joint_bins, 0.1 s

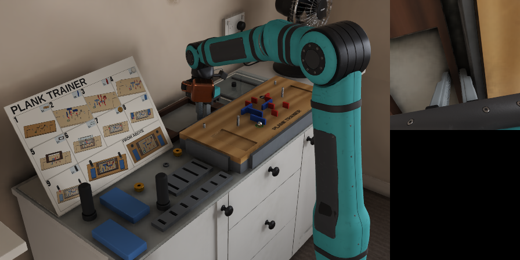R joints -7 6 107 0 67 -108, 688 73 32, 0 0 -100, -91 -41 0, 18. Camera -563 661 792, 79 -35 -50, -42 -91 -3

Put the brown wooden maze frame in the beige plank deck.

128 128 128 128 128 128 42
